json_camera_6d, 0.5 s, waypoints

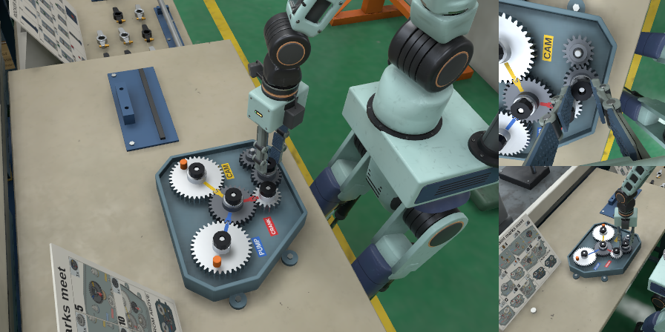R 39 -16 980, -7 65 76, 71 -50 49, 31. Base. Camera 828, 7 -65 -75
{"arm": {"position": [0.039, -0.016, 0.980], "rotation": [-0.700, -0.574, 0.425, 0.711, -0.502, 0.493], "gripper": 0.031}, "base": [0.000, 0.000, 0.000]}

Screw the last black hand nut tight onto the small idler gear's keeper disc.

{"arm": {"position": [0.040, -0.016, 0.980], "rotation": [-0.700, -0.574, 0.425, 0.711, -0.501, 0.494], "gripper": 0.046}, "base": [0.000, 0.000, 0.000]}
